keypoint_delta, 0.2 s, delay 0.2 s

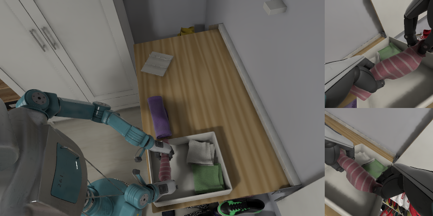R -86 985 230, -8 97 22, 99 5 16, 1, tips 15 41 123, 22 56 125, 4 58 125. L -96 1015 361, 0 98 -19, -99 -3 -14, 3, tips 15 -41 122, 21 -59 124, 4 -59 124. Base. Camera 1915, -9 84 54, 99 11 0

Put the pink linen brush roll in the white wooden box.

R499523501493500497484501496t502517493i499489496m500494497 L502520499494500500486501499t502492497i500507498m500501500 B500500500
